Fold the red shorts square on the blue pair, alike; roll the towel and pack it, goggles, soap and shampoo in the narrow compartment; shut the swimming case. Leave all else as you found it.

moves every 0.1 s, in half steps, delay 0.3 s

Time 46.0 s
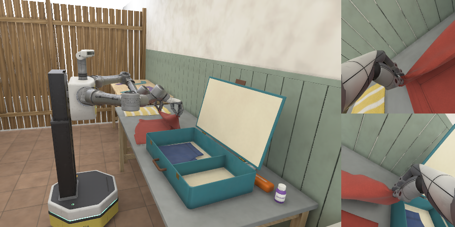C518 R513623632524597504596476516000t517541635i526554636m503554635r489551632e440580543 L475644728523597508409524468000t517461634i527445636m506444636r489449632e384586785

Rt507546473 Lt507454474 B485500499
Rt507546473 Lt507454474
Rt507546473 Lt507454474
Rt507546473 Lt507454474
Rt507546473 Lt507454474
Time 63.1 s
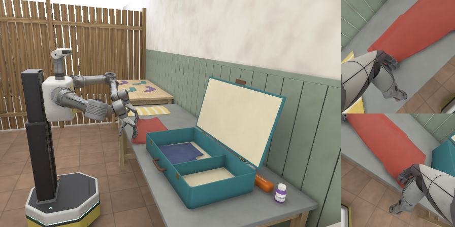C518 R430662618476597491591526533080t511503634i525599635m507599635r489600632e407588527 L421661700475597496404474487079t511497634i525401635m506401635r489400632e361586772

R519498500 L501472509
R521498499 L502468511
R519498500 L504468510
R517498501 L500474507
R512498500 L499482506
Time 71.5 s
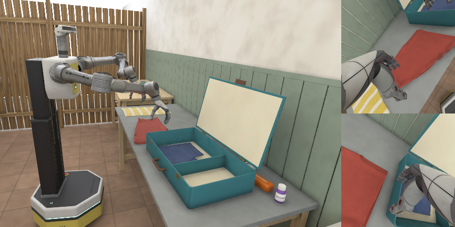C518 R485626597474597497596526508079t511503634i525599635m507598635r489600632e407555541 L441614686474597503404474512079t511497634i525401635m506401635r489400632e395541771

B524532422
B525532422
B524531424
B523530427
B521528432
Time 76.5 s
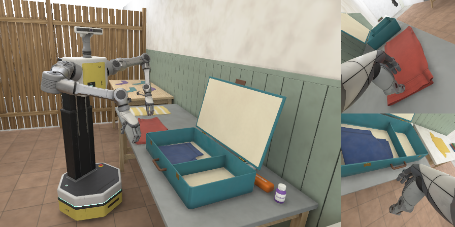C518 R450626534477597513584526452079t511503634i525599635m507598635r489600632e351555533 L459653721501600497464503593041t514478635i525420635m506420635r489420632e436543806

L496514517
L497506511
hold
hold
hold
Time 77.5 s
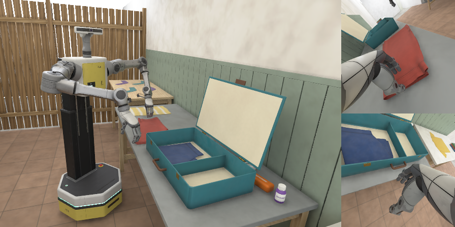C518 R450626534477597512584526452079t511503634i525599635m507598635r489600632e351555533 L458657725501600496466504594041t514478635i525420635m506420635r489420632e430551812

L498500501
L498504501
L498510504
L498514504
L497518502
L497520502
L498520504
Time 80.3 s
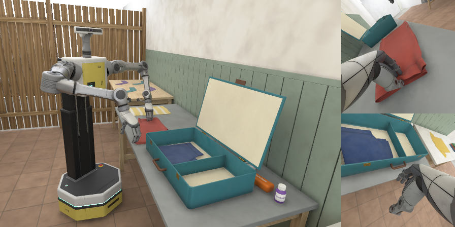C518 R450626534478597512584526452079t511503634i525599635m507598635r489600632e351555533 L459667722501600495466505594014t516465635i524435636m506435635r489438631e433560809

L498508501t501495498i500498500r500506500
Lm500505500r500506500
L499508503t502484496i500505499m500501499r500500499
Lt504467488i498514495m500506497
L498508504t507453477i496522490m500510495
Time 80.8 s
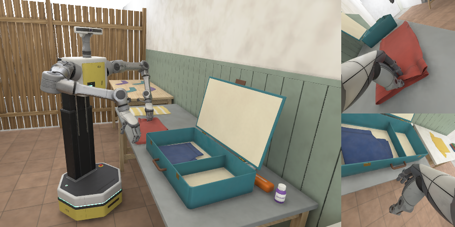C518 R450626534478597512584526452079t511503634i525599635m507598635r489600632e352555533 L459667721501600495466505594012t516467636i525438635m506439635r489445632e435559808

Lt507452473i496524488m499511494
Lt506458476i495521490m499511495
Lt506459476i493519490
Lt506459476i495522489
Lt506459475r500500501
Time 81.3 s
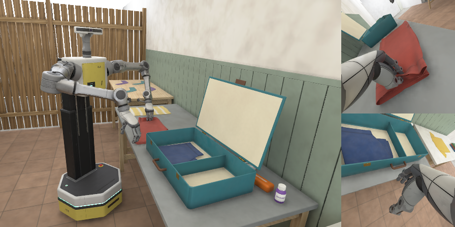C518 R450626534477597513584526452079t511503634i525599635m507598635r489600632e351555533 L459667721501600495466505594000t517456633i527442634m506440634r489444631e435560808

Lt506459475m500511495
Lt506459476i495523489r500501500
Lt505461478i495521490m500510496r500499500
L496504505t502478489i497509495m500500498r500492501
L496502505500500500500t498507499i499489500m500486501r500480501
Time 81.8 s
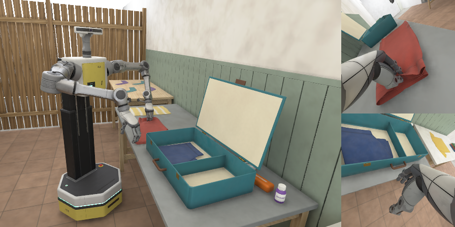C518 R450626534478597513584526452079t511503634i525599635m507598635r489600632e351555533 L459667721501600495466505594000t518456633i525441635m507441634r489444631e435560808

L496500505t496523501i500479501m500483502r500477500
L499496506t495528501i500477501m500479502r500483499
L497492507499500498500t497520501i500480501m500483501r500490499
L496492505t499507500i500488500m500487500r500496500
L496494505i500498500m500496500r500499500
L496494505t500499500i500504500m500503500
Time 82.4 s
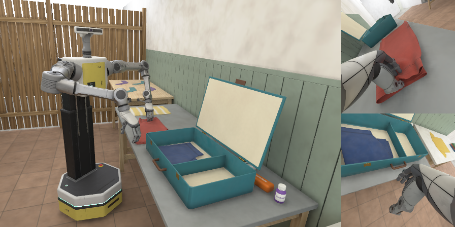C518 R450626534477597512584526452079t511503634i525599635m507598635r489600632e351555533 L459666722501600495466505594041t514478634i525420635m507421635r489420631e433560810

L496496505497500499500i500506500m500505500
L495498508
L495500510m500502500
L495498508497500499500
L495500508
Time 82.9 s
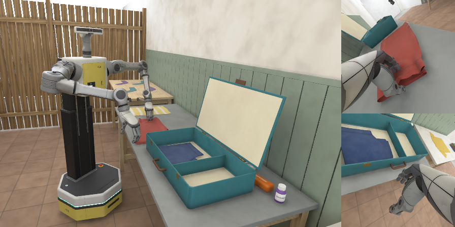C518 R450626534477597513584526452079t511503634i525599635m507598635r489600632e351555533 L458665723502600494466507594047t513481634i525417635m507417635r489418631e429561812

L495500508499500498500
L497500507
hold
hold
L498498501
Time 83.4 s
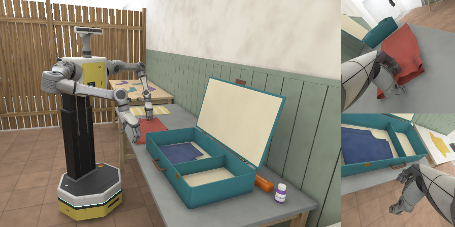C518 R450626534477597512584526452079t511503634i525599635m507598635r489600632e351555533 L458665725503600492466508594046t513481634i525418635m506418635r489418631e424563815

hold
L498502501
L498504501
L497504499
L497506499
L498506501
L498506501
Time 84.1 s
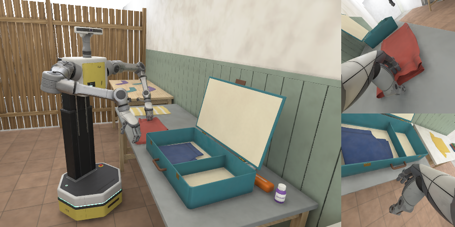C518 R450626534477597512584526452079t511503634i525599635m507598635r489600632e351555533 L458666725503600492466508594046t513481634i525418635m506418635r489418631e424564815

hold
Lm500499501
hold
Lt500499500
Li500501501m500501501r500502500
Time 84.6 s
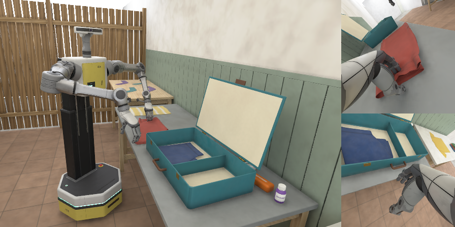C518 R450626534478597512584526452079t511503634i525599635m507598635r489600632e352555533 L458667725503600492466508594046t513481634i525419635m506419635r489418631e424565814

L497504499t501496500i500504500m500504500r500505500
L499504498497500499500i500505500m500505500
L501504497t501496500i500505500m500505500r500505500
L499504498t501496500i500504500m500504500r500505500
L500504496497500499500i500505500m500504500r500505500
L500504496t501496500i500505500m500504500r500505500
L498504497497500499500t501496500i500505500m500504500r500505500
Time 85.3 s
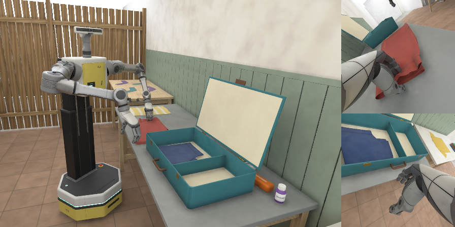C518 R450626534478597512584526452079t511503634i525599635m507598635r489600632e351555533 L458667724503600491466510594038t514478634i525424635m507424635r489424631e424566815

L500504496496500498500i500505500m500504500r500505500
L500504496494500499500t501496500i500505500m500504501r500505500
L500506496494500499500t501495501i500505500m500504501r500505500e475536506
L500506496493500497500t501495500i500506500m500504500r500505500
L500506496493500497500t501494500i500506500m500505500r500505500
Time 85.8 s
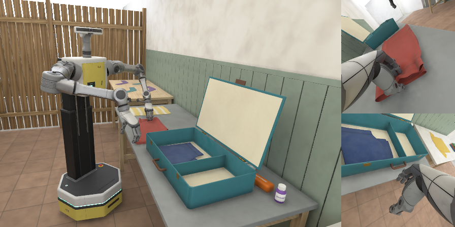C518 R450626534478597513584526452079t511503634i525599635m507598635r489600632e352555533 L459667723504599488466513593028t514475634i525432636m507431635r489433631e421570816

L500508493491500496500t501492500i500506500m500505500r500505500
L500508493491500496500i500507500m500505500r500505500
L498510497493500497500t501492500i500507500m500505500r500505500
L500510496t502491499i500507499m500505500r500505500
Lt502490499i500508498m500506500r500505500
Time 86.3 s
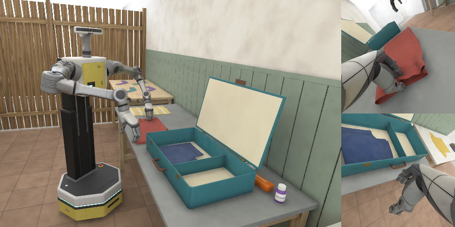C518 R450626534478597512584526452079t511503634i525599635m507598635r489600632e352555533 L459666721506598483467518592018t515472635i525439636m507437636r489440631e414577817

Lt502489499m500506499r500505500
Lt501495499m500506500
Lt501492499i499501500m500501500
Lt503475493i496510496m499506497
Lt505458483i494519491m499511494
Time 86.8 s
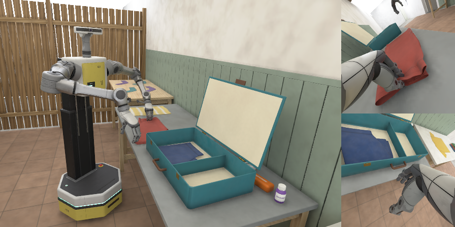C518 R450626534478597513584526452079t511503634i525599635m507598635r489600632e352555533 L459666721507598481467520592006t515468636i526447635m507444636r489448632e413578817

Lt507449473i493525486m499515492
Lt507452473
Lt507452474
Lt507453474
Lt507453474i492525486
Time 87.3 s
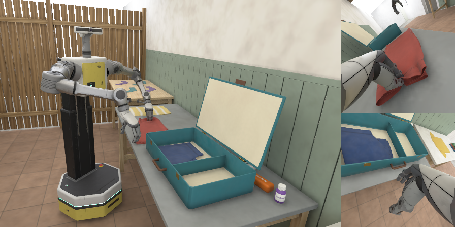C518 R450626534478597513584526452079t511503634i525599635m507598635r489600632e352555533 L460666721507598481467520592000t516463635i525448635m505446635r489449632e412579817

Lt507453474
Lt507453474
Lt507453474m501514492
L497504502t507453474
L496498505501500502500t507453474
L495490510503500501500t507453474
L492480514504500502500t507453474
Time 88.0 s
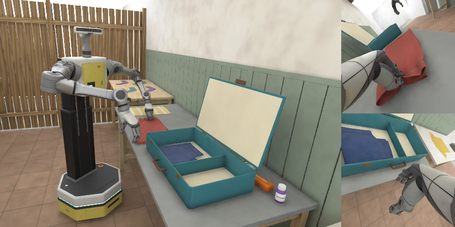C518 R450626534478597512584526452079t511503634i525599635m507598635r489600632e352555533 L460666720507598480467521592000t516462635i526448635m505446635r489449632e412580817

L489480516504500502500t507454474
L490484518t507454474
L490488522503500501500t507454474i491526486
L490490525503500501500t507454474m500513493
L489492528t507454474
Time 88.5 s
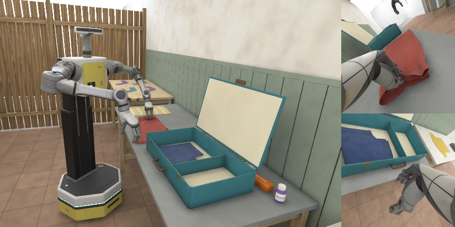C518 R450626534477597512584526452079t511503634i525599635m507598635r489600632e351555533 L458663724506598483467518593000t517461634i526447635m505448635r489449632e412573819

L488494529503500501500t507454474
L487494532t507454474m499514492
L487494532t507454474
L486496535t507454474
L486498537503500501500t507454474
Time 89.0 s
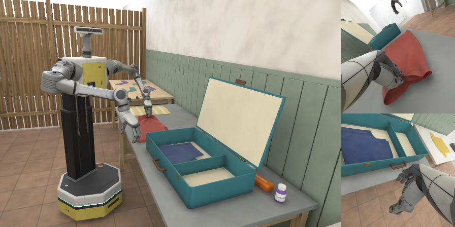C518 R450626534477597513584526452079t511503634i525599635m507598635r489600632e351555533 L456661732505599485467516593000t517460634i526447635m506447635r489449632e405569822

L486498535t507454474
L489498531t507454474
L490498525t507454474
L492498517t507454474
L495498510t507454474
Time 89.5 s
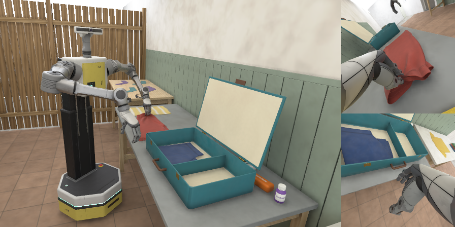C518 R450626534477597513584526452079t511503634i525599635m507598635r489600632e352555533 L452660741505599486467515593000t517460634i526447635m506448635r489449632e395568825

Lt507454474
Lt507454474
Lt507454474
Lt507454474
L496500498503498501500t507454474
